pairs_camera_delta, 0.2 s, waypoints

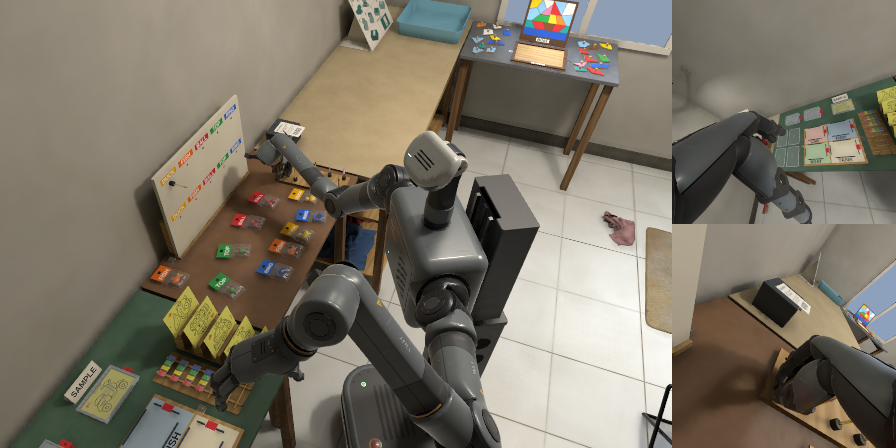R -220 -200 1989, 0 66 75, 36 -70 62, 8, tips 17 36 124, 25 60 124, 6 60 125, -13 53 121. L -120 248 795, -1 70 71, 99 -10 11, 96, tips 17 13 122, 29 -106 123, 6 -107 125, -18 -107 121. Base. Camera 2098, 1 -70 -71

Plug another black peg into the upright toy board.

R: position x=+0 y=+0 z=-1 rotation rx=+0.3 ry=+0.1 rz=+0.2 grip=-8 thumb thumb_x=+1 thumb_y=+11 thumb_z=-3 index index_x=+0 index_y=-5 index_z=-2 middle middle_x=+0 middle_y=-5 middle_z=-1 ring ring_x=+0 ring_y=+0 ring_z=+0 | L: position x=+0 y=+0 z=+0 | base forward=+0 left=+0 turn_left=+0.0
